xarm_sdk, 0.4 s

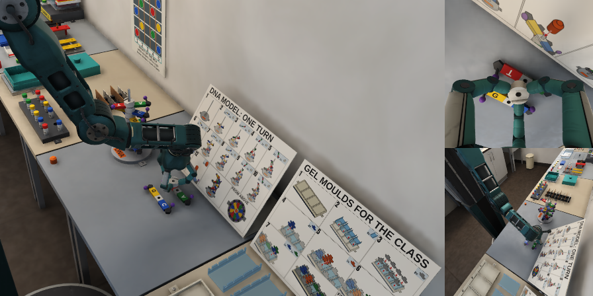R 445 -16 33, 0 0 -100, 7 -100 0, 28, tips 0 -24 135, 20 11 135, -18 10 136. Base. Camera -91 -939 1016, 49 63 -61, 83 -56 8
arm.set_servo_cartesian([444.8, -16.3, 32.9, -179.9, 0.2, 4.2])
arm.set_gripper_position(162)
arm.move_thumb(0.0, -23.9, 135.2)
arm.move_index(19.7, 11.4, 135.5)
arm.move_middle(-17.9, 10.3, 135.6)
base.move(0.0, 0.0, 0.0)

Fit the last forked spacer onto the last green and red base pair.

arm.set_servo_cartesian([456.3, -24.0, 32.8, -179.9, -0.1, 1.7])
arm.set_gripper_position(78)
arm.move_thumb(0.0, -21.2, 133.6)
arm.move_index(14.7, 6.4, 132.5)
arm.move_middle(-13.8, 6.3, 133.3)
base.move(0.1, 0.0, 0.0)
